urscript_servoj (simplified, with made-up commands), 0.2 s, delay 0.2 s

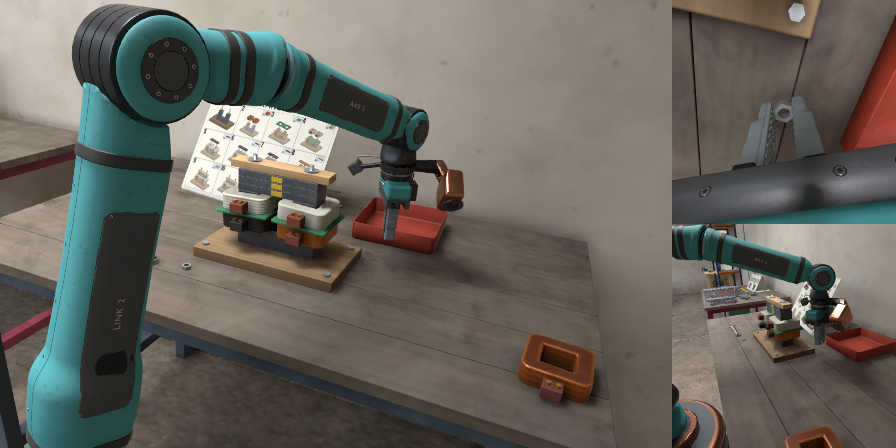R joints 12 8 100 0 71 44, 714 -135 84, 0 0 -100, 83 56 0, 17. Camera -224 -523 520, 81 44 -39, 51 -86 8
servoj([0.2045, 0.1442, 1.7503, 0.0021, 1.2438, 0.7682])
rq_move(216)

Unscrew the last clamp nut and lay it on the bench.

servoj([0.2058, 0.1991, 1.8045, 0.0063, 1.1379, 1.2046])
rq_move(226)
